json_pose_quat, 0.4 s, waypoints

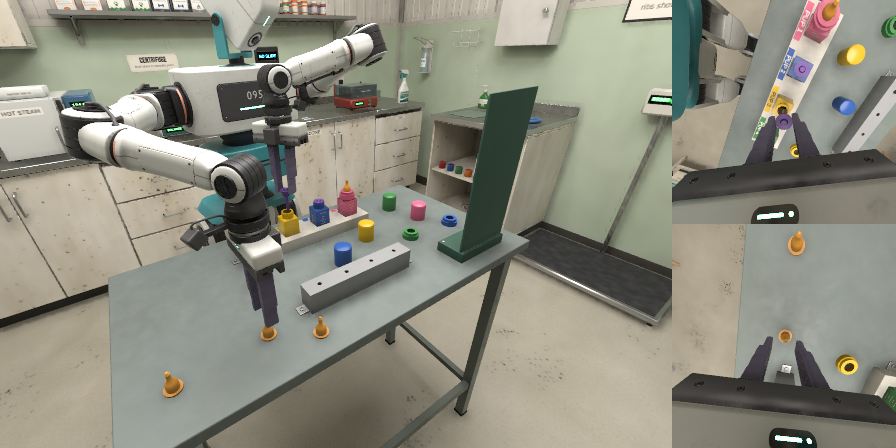R 587 -268 67, 0 0 -100, -100 8 0, 42. L 333 -46 170, 2 -3 -100, 91 42 0, 30. Base. Camera 1004 -437 485, -67 56 -49, 65 76 -3
{"right": {"position": [0.587, -0.268, 0.067], "rotation": [0.000, 0.678, -0.735, 0.001], "gripper": 0.042}, "left": {"position": [0.333, -0.046, 0.170], "rotation": [0.014, 0.538, 0.843, -0.006], "gripper": 0.030}, "base": [0.000, 0.000, 0.000]}

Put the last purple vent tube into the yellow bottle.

{"left": {"position": [0.330, -0.047, 0.130], "rotation": [0.013, 0.539, 0.842, -0.009], "gripper": 0.026}}
